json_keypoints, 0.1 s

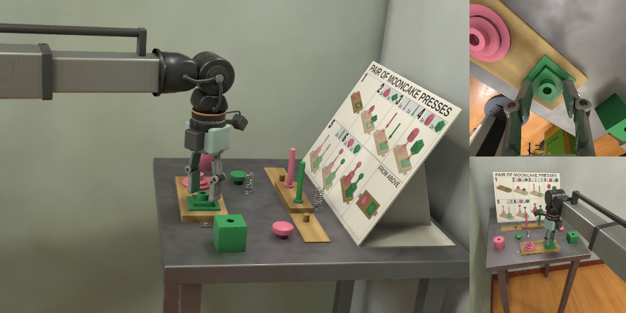R 814 156 48, 0 0 -100, 67 -74 0, 42. Camera 664 -943 512, 17 93 -33, 98 -16 7
{"arm": {"points": [814.2, 156.3, 168.1, 793.0, 179.2, 48.2, 834.4, 133.5, 48.0]}}

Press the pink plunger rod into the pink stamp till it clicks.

{"arm": {"points": [831.7, 164.6, 190.4, 812.1, 188.9, 70.5, 850.5, 140.5, 70.3]}}
